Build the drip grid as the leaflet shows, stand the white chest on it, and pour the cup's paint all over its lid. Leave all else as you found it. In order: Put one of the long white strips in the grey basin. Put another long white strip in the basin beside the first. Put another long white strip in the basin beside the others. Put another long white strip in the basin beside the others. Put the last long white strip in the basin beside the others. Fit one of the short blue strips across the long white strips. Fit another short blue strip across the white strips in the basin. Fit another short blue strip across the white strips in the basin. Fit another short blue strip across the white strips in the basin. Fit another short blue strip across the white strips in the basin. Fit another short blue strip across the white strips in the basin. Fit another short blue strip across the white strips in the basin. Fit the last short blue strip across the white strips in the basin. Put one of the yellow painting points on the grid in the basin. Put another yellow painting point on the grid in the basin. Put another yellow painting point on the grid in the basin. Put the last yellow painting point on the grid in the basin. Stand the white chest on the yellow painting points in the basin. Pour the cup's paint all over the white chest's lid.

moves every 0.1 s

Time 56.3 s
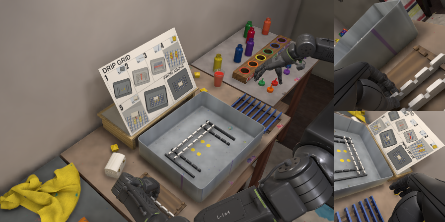C545 R606709500500600500403500525081t513490603i518589604m503590605r489590602l476588586e698672472 L488763396500600500433500426003t513469606i521453606m506453606r492466555l482467550e511693325

L500499499t501489496i499503498m499503498r500500497l500500498
L500490500l501500498
L500480500t501492497i499505499m500505498l501500498
L501467500500498501500r500500498l501499498
L501457499500496500500r500500498l500500498
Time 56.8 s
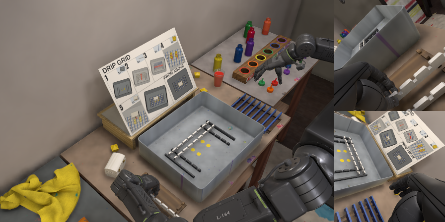C545 R606709500500600500403500525081t513490603i518589604m503590605r489590602l476588586e698672472 L487758396500600500433500426002t513467604i520452605m505452605r492466552l483467547e510691323

L501446499500492500500
L502440501500490499500t501491497r499500498l500500498
L508444508500487499500e494475484
L515454517500484499500
L522471526500481500500r500499498l500499498
